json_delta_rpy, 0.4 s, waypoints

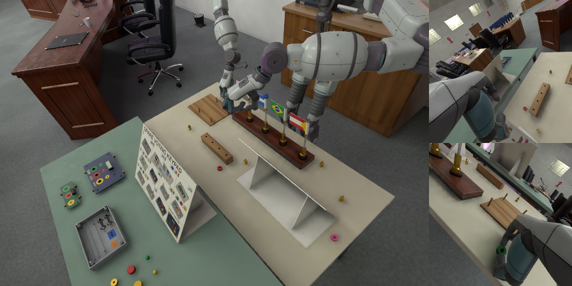R 412 -320 -1, 0 -1 -100, 96 27 0, 10, tips 24 36 133, 27 78 135, 9 54 86. L 716 222 375, 0 -1 -100, -88 48 -1, 19, tips 24 -30 133, 26 -86 135, 9 -54 93. Base. Camera 1160 815 1017, -31 -61 -73, -80 58 -14

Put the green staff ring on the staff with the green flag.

{"right": {"position": {"x": -0.1, "y": 0.1, "z": 3.5}, "rotation": {"roll": 0.1, "pitch": 0.3, "yaw": -0.3}, "grip": 0.05, "thumb": {"thumb_x": 0.5, "thumb_y": 2.6, "thumb_z": -1.3}, "index": {"index_x": 0.4, "index_y": -2.8, "index_z": -0.7}, "middle": {"middle_x": 0.0, "middle_y": 0.6, "middle_z": -4.2}}, "left": {"position": {"x": -0.4, "y": -0.2, "z": 0.3}, "grip": 0.17, "thumb": {"thumb_x": 0.1, "thumb_y": 0.7, "thumb_z": 0.0}, "index": {"index_x": -0.1, "index_y": -0.4, "index_z": -0.6}, "middle": {"middle_x": 0.0, "middle_y": 0.0, "middle_z": 0.1}}, "base": {"forward": -0.1, "left": -0.1, "turn_left": 0.0}}
